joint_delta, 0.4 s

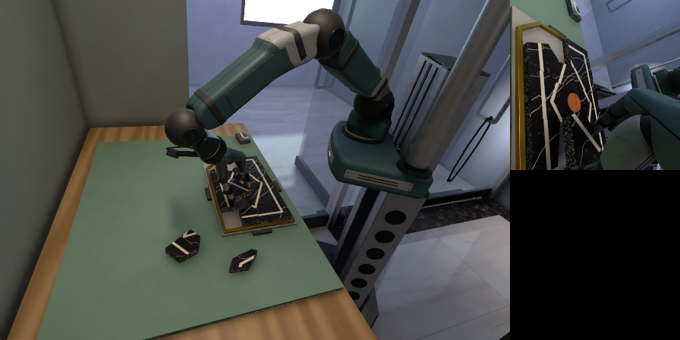R joints -45 51 74 99 150, 383 332 81, -34 8 -94, -36 -93 5, 32, tips 15 14 124, 16 77 125, 6 45 62. Torso joints 629. Base. Camera 261 866 515, 13 -82 -56, -97 -23 11

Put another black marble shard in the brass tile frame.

R478543458552612485t500511499i501490498m500500500 B500500500
